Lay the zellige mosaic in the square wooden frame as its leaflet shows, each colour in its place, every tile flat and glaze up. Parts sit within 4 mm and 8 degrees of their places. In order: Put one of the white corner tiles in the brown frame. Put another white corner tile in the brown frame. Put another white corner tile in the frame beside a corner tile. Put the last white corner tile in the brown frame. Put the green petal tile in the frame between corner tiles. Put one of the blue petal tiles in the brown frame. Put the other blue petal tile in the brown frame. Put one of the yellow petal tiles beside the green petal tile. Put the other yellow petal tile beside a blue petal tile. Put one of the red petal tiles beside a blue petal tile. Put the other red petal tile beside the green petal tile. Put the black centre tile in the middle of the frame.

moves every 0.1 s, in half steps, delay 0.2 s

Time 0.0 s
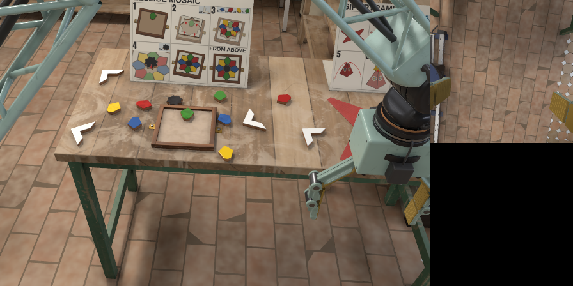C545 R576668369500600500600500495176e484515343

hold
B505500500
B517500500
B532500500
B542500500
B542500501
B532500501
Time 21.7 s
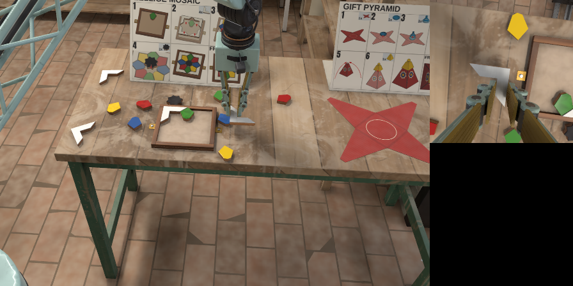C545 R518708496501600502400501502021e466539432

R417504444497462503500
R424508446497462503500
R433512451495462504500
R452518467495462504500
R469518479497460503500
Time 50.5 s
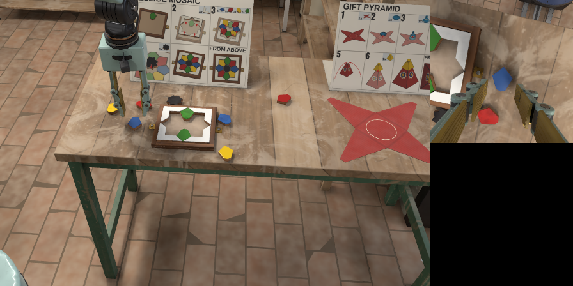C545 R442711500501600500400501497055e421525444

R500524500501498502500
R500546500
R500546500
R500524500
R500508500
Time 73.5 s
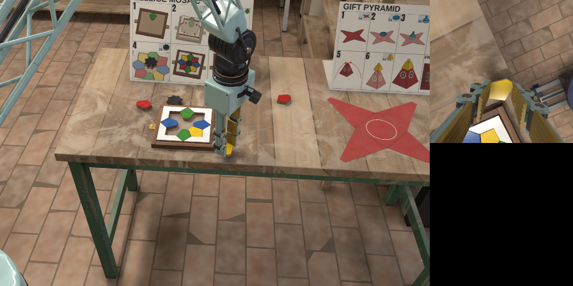C545 R514713465501600501442501418043e469530420

R428490573498470501500
R425502573501472502500
R425502573501472502500
R428502573503470503500
R428504573503470503500
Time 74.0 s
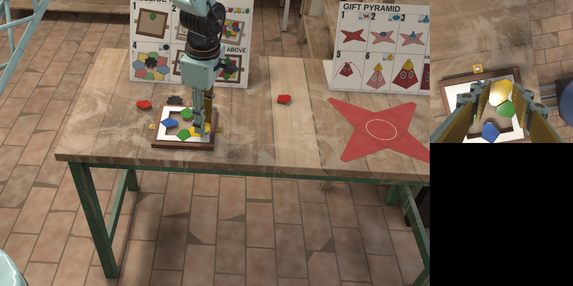C545 R495708483501600499466499406043e455526428

R433508566503474503500
R439510559503476503500
R458516543503482503500
R473520527503488503500
R487514513504494502500
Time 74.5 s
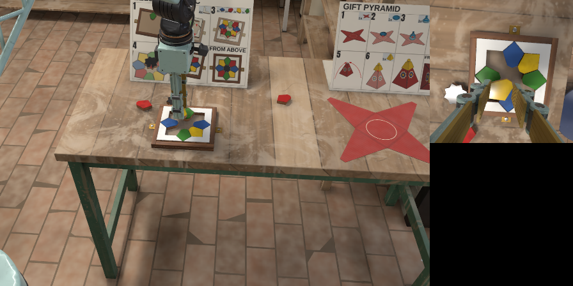C545 R477710500501600499491499400043e443530439

R495504504503498500500
hold
R502500499
hold
hold
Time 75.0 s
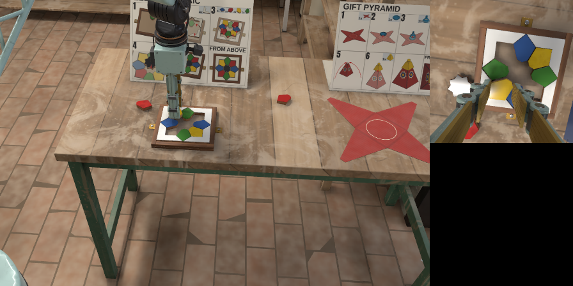C545 R475712503500600500495500400043e441531442

R500502500500498500500
R500504500
R500508500
R500512500
R500514500
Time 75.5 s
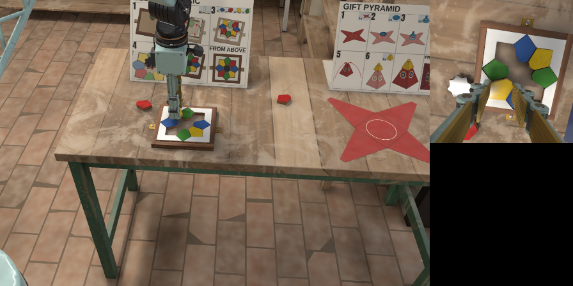C545 R475713503500600500495500400043e442532442

R500512500
R500506500
hold
hold
R500500500500500500510
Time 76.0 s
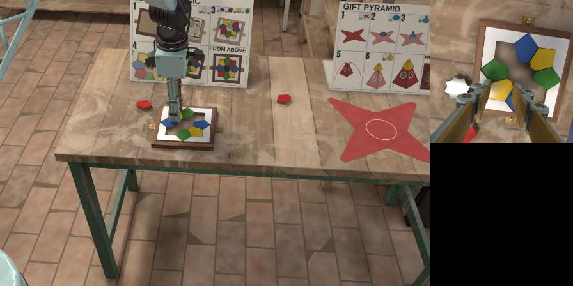C545 R475715503500600500495500400043e442534443

R500500500500500500508
hold
hold
R498496501
R497480503500498500500
R490464506500496500509
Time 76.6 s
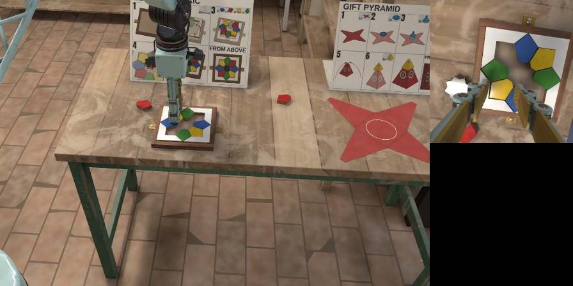C545 R475715503500600500495500400051e442534443

R463464521500492500500
R436474538500488500500
R420488548497484500500
R418500548498484501500
R424510546501486502500
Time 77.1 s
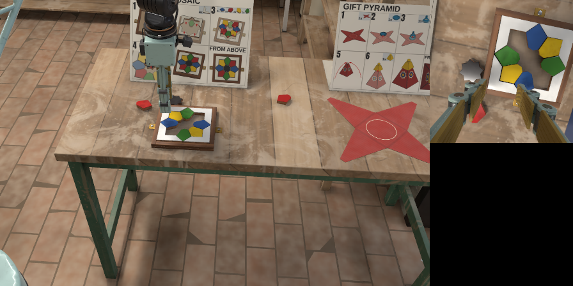C545 R465708508500600501503501400060e436529443

R433510538501488502500
R451514528501490502500
R469518519501492502500
R486512509
hold
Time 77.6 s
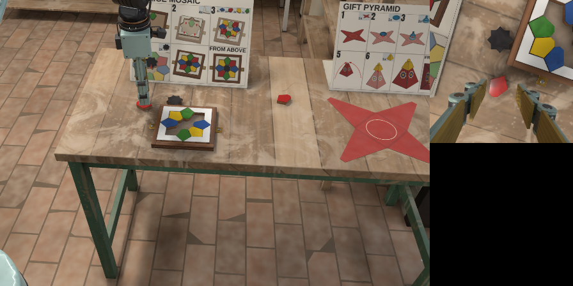C545 R447711518501600500514499401060e423532450

R500500500
hold
hold
hold
R502520499500502500500
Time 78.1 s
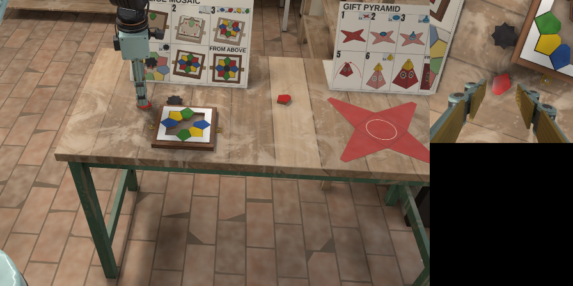C545 R446711519500600500515500401060e423533451

R500538497500504500500
R500538500
R500522500
R500510500
hold
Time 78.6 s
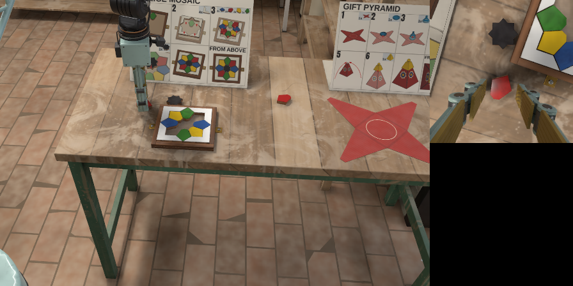C545 R446718519500600500514500401060e424537454

hold
R500498500500500500460
R500500500500500500460
R500500500500500500460
R500500500500500500460
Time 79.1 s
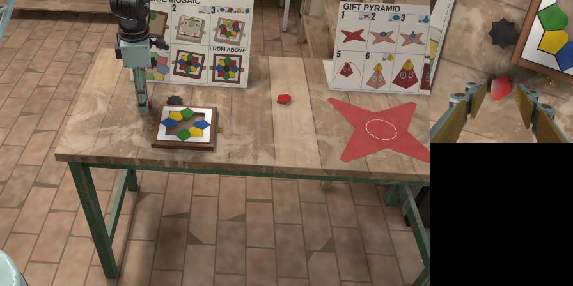C545 R446719519500600500514500401052e424537455

R500500500500500500490
R500500500500500500490
R500496500500500500490
R500482500500498500500
R502464499500492500500
R518454493500480500500
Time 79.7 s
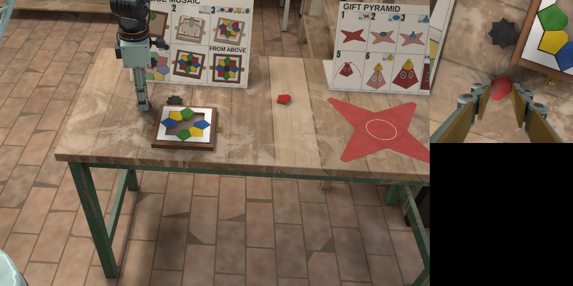C545 R446718519500600500514500401040e424537455

R535456486498470501500
R550468479498466501500
R559484477498466501500
R563494476500466500500
R564498477499466498500
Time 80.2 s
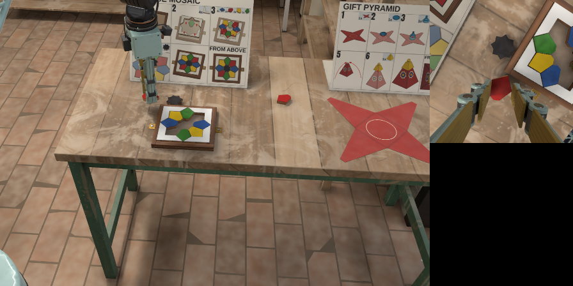C545 R455708516500600500537501407040e427531448

R563500476499466498500
R563502476500466497500
R563502476500464497500
R562502474500464497500
R565504475499466498500
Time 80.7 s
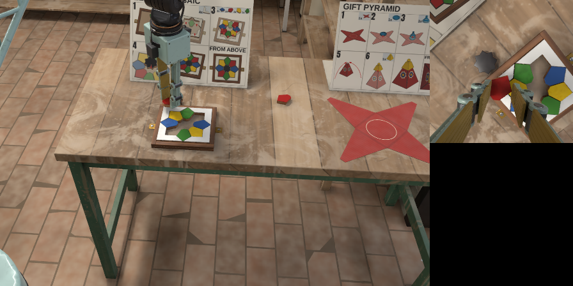C545 R472708509499600500565501424040e438531444

R562506474499466498500
R559510477499468498500
R550512482500472497500
R535514486500478497500
R521514490500486497500
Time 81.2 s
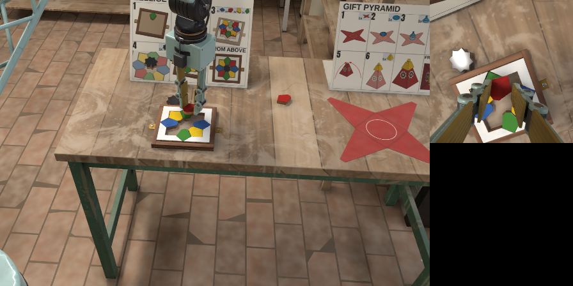C545 R488710503499600500586501448040e448533440

R510510497500494497500
R503504497499498498500
hold
hold
hold
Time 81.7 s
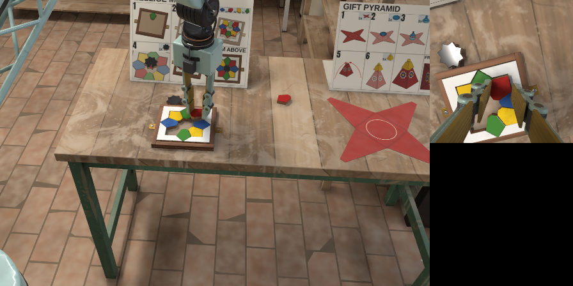C545 R492712501500600500590500457040e452535439

R501504502
R501510502
R500514500
R499514498
R500510500
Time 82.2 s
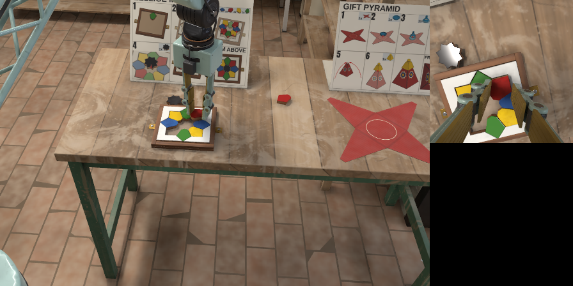C545 R493713502500600500590500457040e452536440

R500506500
hold
hold
hold
R500500500500500500510
R500500500500500500508
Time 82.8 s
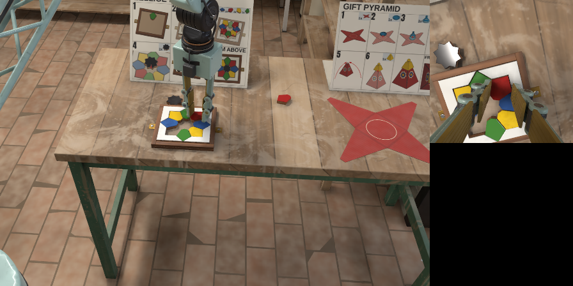C545 R492715501500600500590500457040e453537441

hold
hold
R503488500
R505470503
R526460509500498500513
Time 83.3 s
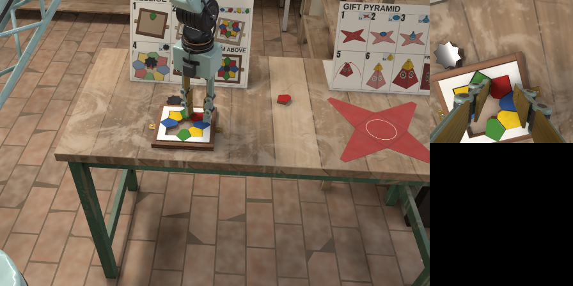C545 R492715501500600500590500457049e453537441

R559468524500496500500
R586482535500494500500
R595494538500492500500
R597500538500494500500
R599504537502494499500
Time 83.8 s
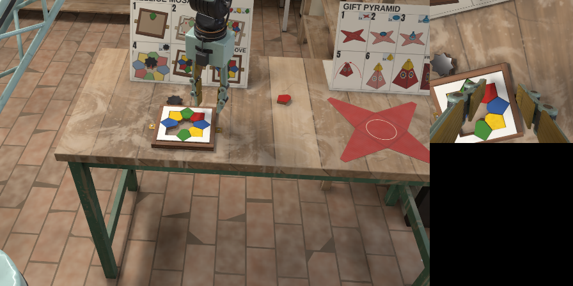C545 R504707506500600500591500459062e456538439

R597504538502494499500
R597504538503494497500
R597506538502494496500
R596504537502494496500
R597506538505494496500
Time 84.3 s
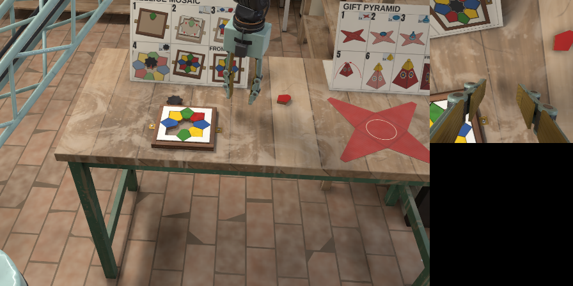C545 R529707516498600499594501465062e470554442

R597506538505494496500
R593508537503494495500
R585510536502494496500
R570514527502496496500
R552522519505496496500
